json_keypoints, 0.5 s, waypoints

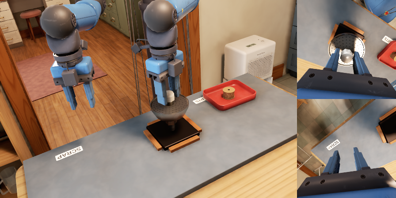R 632 -250 175, 0 0 -100, 0 100 0, 40. L 613 -16 151, 0 0 -100, -66 75 0, 39. Base. Camera 1269 -39 561, -85 -4 -53, 3 99 -13
{"right": {"points": [632.6, -249.3, 295.2, 632.3, -279.7, 175.3, 632.4, -219.4, 175.1]}, "left": {"points": [612.9, -15.8, 270.9, 593.0, 6.2, 151.0, 632.3, -38.1, 150.9]}, "base": [0.0, 0.0, 0.000]}

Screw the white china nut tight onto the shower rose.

{"right": {"points": [631.8, -249.4, 294.7, 631.7, -279.6, 174.7, 631.7, -219.3, 174.7]}, "left": {"points": [612.9, -15.7, 270.1, 584.6, -25.6, 150.1, 640.7, -6.4, 150.0]}, "base": [0.4, -0.2, 0.000]}
